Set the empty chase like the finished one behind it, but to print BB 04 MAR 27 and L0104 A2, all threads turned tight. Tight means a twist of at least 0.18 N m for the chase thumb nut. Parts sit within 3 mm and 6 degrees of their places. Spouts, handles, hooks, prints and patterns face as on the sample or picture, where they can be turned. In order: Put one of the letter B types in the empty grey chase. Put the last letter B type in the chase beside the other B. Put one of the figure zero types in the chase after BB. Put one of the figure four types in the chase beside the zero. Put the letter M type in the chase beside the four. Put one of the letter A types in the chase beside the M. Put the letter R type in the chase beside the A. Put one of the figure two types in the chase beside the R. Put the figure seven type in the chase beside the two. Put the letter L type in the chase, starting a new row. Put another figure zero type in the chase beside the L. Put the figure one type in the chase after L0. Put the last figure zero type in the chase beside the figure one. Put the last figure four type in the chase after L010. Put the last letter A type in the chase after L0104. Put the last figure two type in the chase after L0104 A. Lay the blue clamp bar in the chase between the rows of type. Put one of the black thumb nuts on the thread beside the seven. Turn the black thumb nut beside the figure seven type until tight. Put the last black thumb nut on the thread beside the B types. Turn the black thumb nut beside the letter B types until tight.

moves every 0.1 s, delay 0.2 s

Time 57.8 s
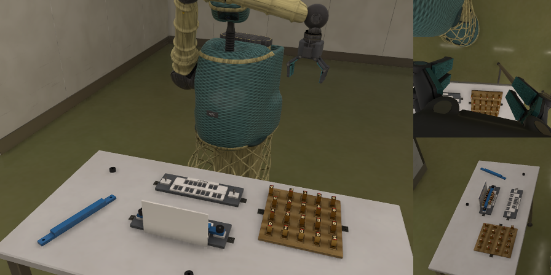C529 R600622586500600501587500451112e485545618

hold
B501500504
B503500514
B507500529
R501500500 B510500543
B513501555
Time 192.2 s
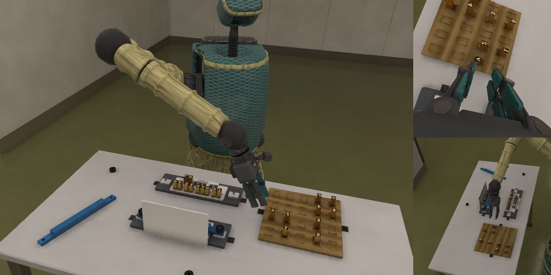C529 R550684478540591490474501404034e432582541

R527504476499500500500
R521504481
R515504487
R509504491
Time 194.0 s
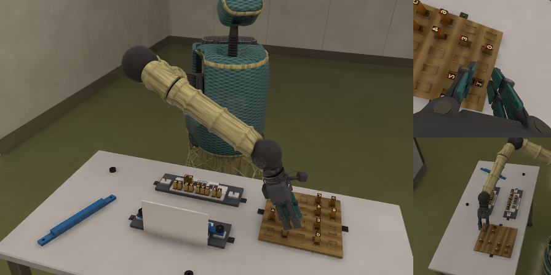C529 R570689460541591489473500404034e452591528

R500508501
R500506500
R500503500
hold
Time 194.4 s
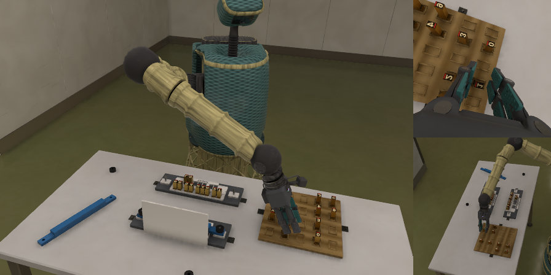C529 R570693460540591489473500404034e453592527

R500500500
R500500500500500500466
hold
hold
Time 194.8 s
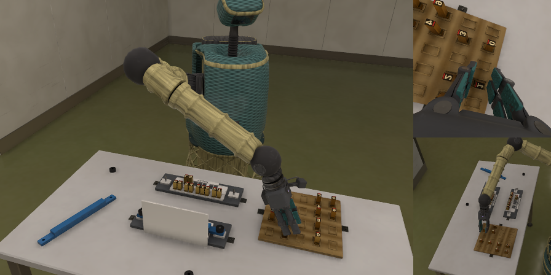C529 R570694460540591489473500404034e453592527

hold
hold
hold
R500493500
R500485500
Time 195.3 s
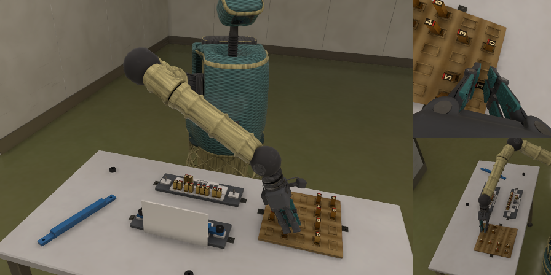C529 R570694460541591489473500404018e453593527

R500475501
R499470502
R496476504
R493486507500500500500
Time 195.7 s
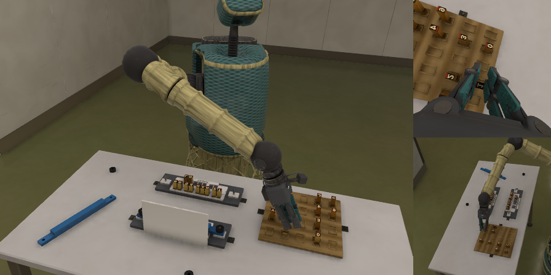C529 R570688460541591489473500404018e452591528

R487494511
R481498516e482489512
R474500524
R468499529
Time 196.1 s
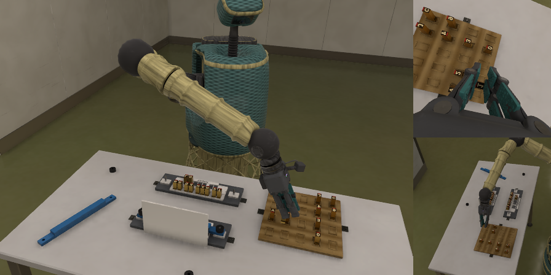C529 R567681463541591488472500404018e448587532

R462500534
R458500536
R455500539500499500500e456490530
R453500542e455491534
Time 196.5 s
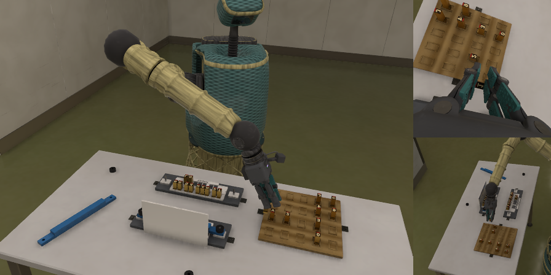C529 R553681475541591488472500404018e435581540

R452500543e453494536
R451500542e452498538
R452501542501499501500e452502539
R453501541e453506540
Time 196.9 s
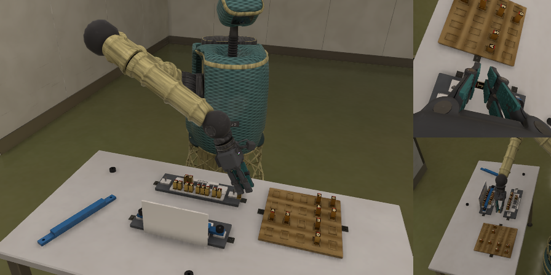C529 R534681493542590488473499404018e415577555

R457500538
R462500533
R469500528
R474500523
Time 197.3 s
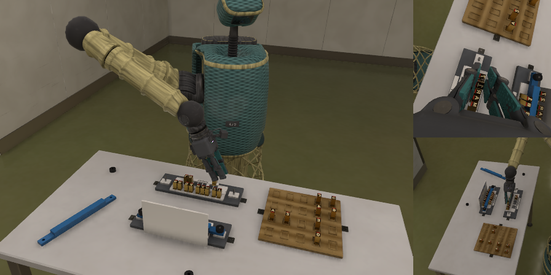C529 R514681510542590488474499404018e394579572

R481501516
R486504511
R491508507
R494512504
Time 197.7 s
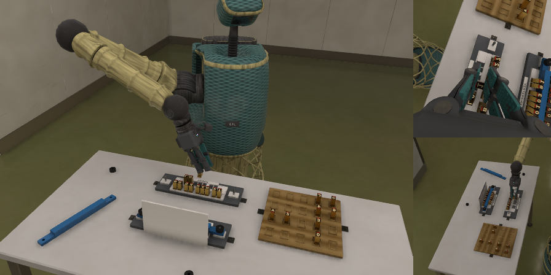C529 R502681521541590488474500404018e382585585

R497513502
R499511501
R500510500
R500509500
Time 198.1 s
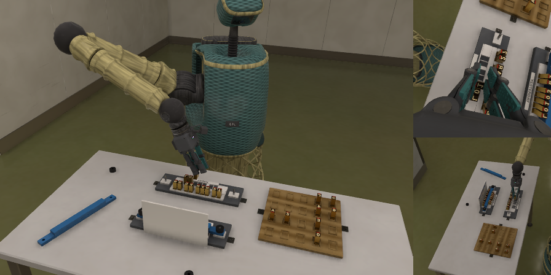C529 R499686523541590489474500404018e379587586

R500508500
R500505500
R500502500
hold
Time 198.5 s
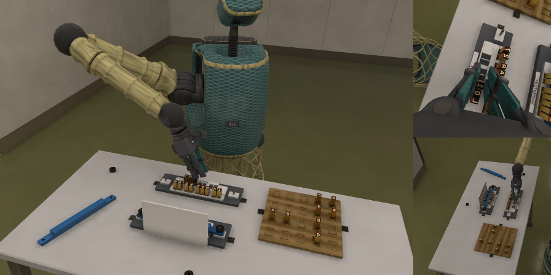C529 R499690523541590489474500404018e380588584

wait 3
R500501501
R499503501500501500500
R499504500
R500503500
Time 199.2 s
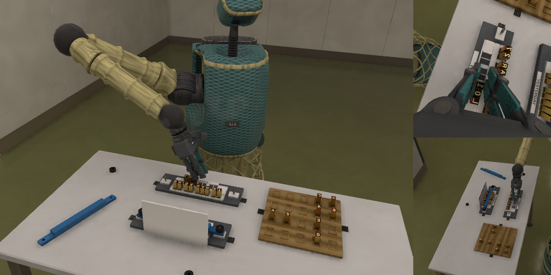C529 R499691523541591489474500404018e380588584

R501504500e504496498
R501504501
R501503501
R500502501
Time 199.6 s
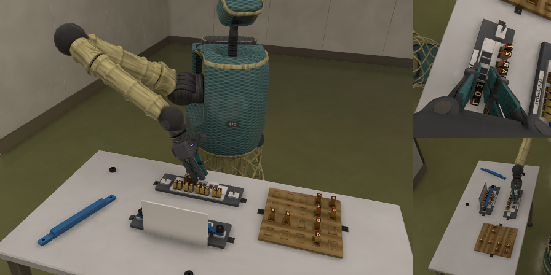C529 R499693523541590488473500404018e380588583

hold
hold
R500503501500500500513
hold
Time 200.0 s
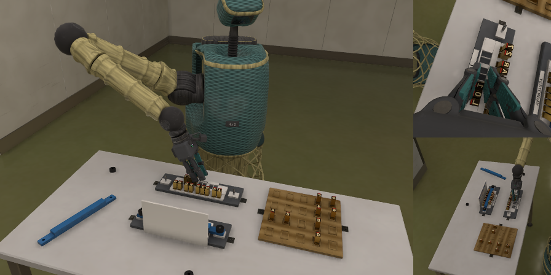C529 R499693523541590488473500404018e381587583

hold
hold
R501495501
R501490501
